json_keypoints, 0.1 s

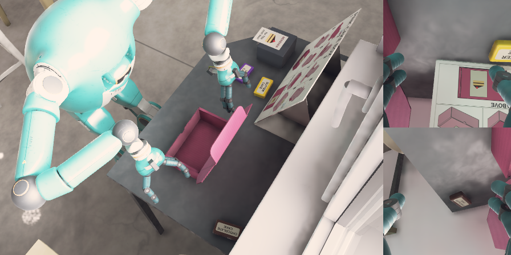R 530 -259 106, 53 -8 -84, 29 95 10, 106, tips 0 -62 146, 12 61 147, -12 61 147. L 556 140 92, 39 -3 -92, 1 100 -2, 105, tips 0 62 146, 12 -60 147, -12 -60 147. Base. Camera 916 -529 1185, -35 38 -86, 84 53 -11
{"right": {"points": [465.9, -249.6, 207.1, 511.1, -319.2, 99.9, 548.2, -199.3, 111.9], "thumb": [0.0, -62.3, 145.8], "index": [11.5, 61.1, 146.7], "middle": [-11.5, 60.6, 146.8]}, "left": {"points": [509.3, 142.7, 202.5, 557.0, 202.3, 90.8, 555.7, 77.2, 93.6], "thumb": [0.0, 62.0, 145.7], "index": [11.5, -60.2, 147.1], "middle": [-11.5, -60.3, 146.8]}, "base": [0.0, 0.0, 0.000]}

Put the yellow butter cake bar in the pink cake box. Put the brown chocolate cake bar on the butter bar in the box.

{"right": {"points": [501.1, -284.9, 210.9, 526.5, -358.4, 98.6, 590.1, -245.4, 115.1], "thumb": [0.0, -65.0, 145.2], "index": [11.5, 63.0, 146.3], "middle": [-11.5, 62.3, 146.5]}, "left": {"points": [536.4, 194.7, 200.3, 571.0, 257.9, 84.5, 569.7, 128.3, 85.9], "thumb": [0.0, 64.0, 145.5], "index": [11.5, -63.2, 146.9], "middle": [-11.5, -62.6, 146.5]}}
